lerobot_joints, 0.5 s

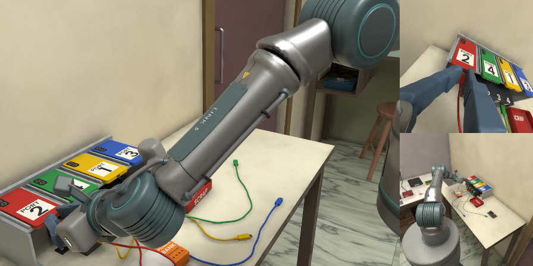R joints -71 79 49 -79 58 -73, 488 696 117, 89 4 -45, 14 -97 21, 11. Torso joints 305. Camera -64 947 526, 61 -67 -41, -74 -67 -1
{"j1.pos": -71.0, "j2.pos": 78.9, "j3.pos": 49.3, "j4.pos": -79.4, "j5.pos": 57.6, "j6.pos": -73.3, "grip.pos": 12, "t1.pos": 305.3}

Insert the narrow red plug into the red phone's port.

{"j1.pos": -70.0, "j2.pos": 80.4, "j3.pos": 45.9, "j4.pos": -78.7, "j5.pos": 57.2, "j6.pos": -75.7, "grip.pos": 9, "t1.pos": 305.3}
